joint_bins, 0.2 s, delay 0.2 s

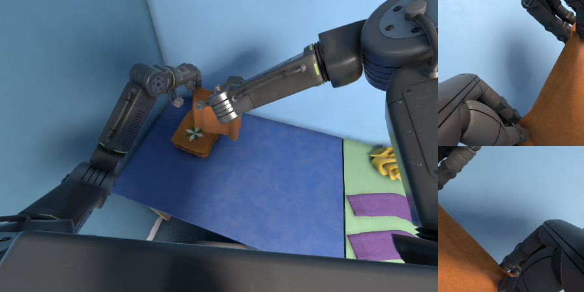R joints 108 5 -129 100 39 -76 121, 589 -6 1082, 42 -13 -90, 90 -9 43, 2, tips 9 29 104, 18 43 106, 2 44 107, -11 40 103, -23 40 92. L joints 34 24 -23 100 40 -59 -13, 626 122 1082, 41 -13 -90, -69 60 -40, 0, tips 16 -31 105, 18 -44 106, 4 -42 106, -11 -38 102, -23 -40 92. Torso joints 840. Base. Head 4 57. Camera 124 6 1497, 54 4 -84, 8 -100 0

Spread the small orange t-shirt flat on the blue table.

127 128 128 125 128 130 127 0 128 128 128 128 128 128 128 128 128 128 128 128 128 128 128 129 127 127 124 129 129 127 0 128 128 128 128 128 128 128 128 128 128 128 128 128 128 128 128 134 128 128 128 128
